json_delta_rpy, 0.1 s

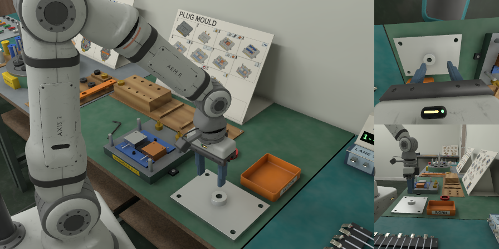R 395 -34 83, 1 1 -100, -27 96 1, 54. Camera -23 -626 729, 43 71 -56, 84 -54 -4

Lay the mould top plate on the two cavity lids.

{"arm": {"position": {"x": 0.9, "y": -5.3, "z": -8.2}, "rotation": {"roll": -0.2, "pitch": 0.2, "yaw": -0.3}}}
